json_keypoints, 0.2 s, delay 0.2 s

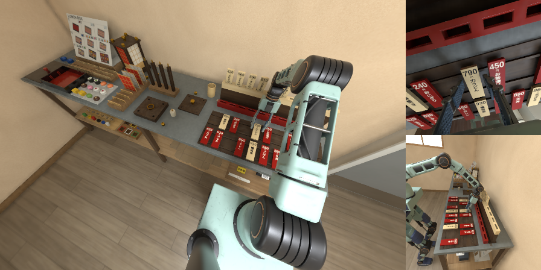R 556 31 43, -35 0 -94, 0 -100 0, 55. Base. Camera -16 161 718, 49 20 -85, 38 -92 0
{"arm": {"points": [597.4, 31.1, 155.6, 555.7, 68.7, 43.2, 556.0, -6.2, 43.0]}, "base": [0.0, 0.0, 0.000]}

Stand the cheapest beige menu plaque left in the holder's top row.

{"arm": {"points": [597.0, 31.3, 147.0, 555.6, 68.9, 34.4, 555.9, -6.0, 34.2]}, "base": [0.0, -0.1, 0.000]}
